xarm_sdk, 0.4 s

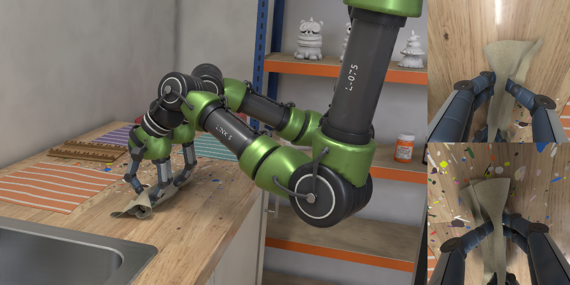R 483 -61 940, -2 0 -100, -100 -1 2, 3, tips 0 -13 144, 12 6 146, -12 7 146. L 486 69 940, -2 0 -100, 100 1 -2, 0, tips 0 12 143, 12 -1 146, -12 -2 145. Base. Camera 86 950 1330, 28 -92 -27, -95 -30 5
right.set_servo_cartesian([483.0, -61.5, 940.2, 178.8, -0.1, -89.4])
right.set_gripper_position(21)
right.move_thumb(0.0, -13.4, 143.9)
right.move_index(11.5, 6.3, 145.7)
right.move_middle(-11.5, 7.3, 145.7)
left.set_servo_cartesian([486.4, 68.7, 940.2, -178.7, 0.1, 90.6])
left.set_gripper_position(0)
left.move_thumb(0.0, 11.7, 143.5)
left.move_index(11.5, -1.1, 145.5)
left.move_middle(-11.5, -2.0, 145.4)
base.move(0.0, 0.0, 0.0)

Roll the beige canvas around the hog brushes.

right.set_servo_cartesian([482.8, -61.2, 946.0, 178.2, 0.3, -89.4])
right.set_gripper_position(0)
right.move_thumb(0.0, -0.4, 137.9)
right.move_index(11.5, -4.7, 140.7)
right.move_middle(-11.5, -4.7, 140.8)
left.set_servo_cartesian([486.5, 68.3, 945.8, -178.7, 0.2, 90.6])
left.move_thumb(0.0, -0.3, 138.5)
left.move_index(11.5, 9.9, 140.6)
left.move_middle(-11.5, 8.0, 140.4)
